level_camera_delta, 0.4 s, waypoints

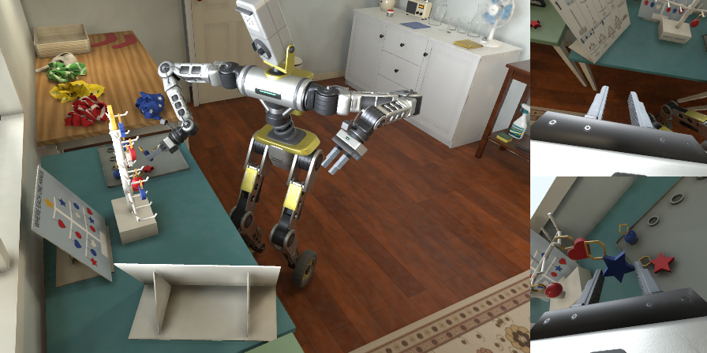R -466 910 1414, -79 52 -32, -10 41 91, 54. L 225 709 1058, -63 72 -30, -39 5 92, 36. Base. Camera 1026, 1 58 82, 100 -2 0

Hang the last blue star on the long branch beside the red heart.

R514482381466498546494 L500500500 B500500500
